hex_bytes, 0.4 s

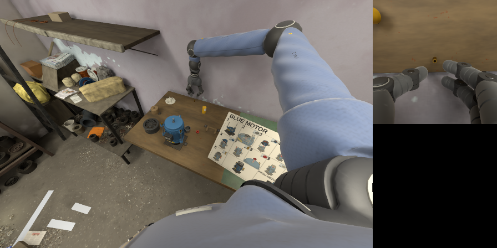R 67 631 867, 5 99 13, -87 -2 50, 24, tips 0 -24 176, 15 23 178, -15 22 178. Base. Head -20 49. Camera 712, 0 76 65, 100 0 0

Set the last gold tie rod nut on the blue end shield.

7C17D1A2F81581B9AEE2A80083D7F18007CB7F28007D37F2800800800800800
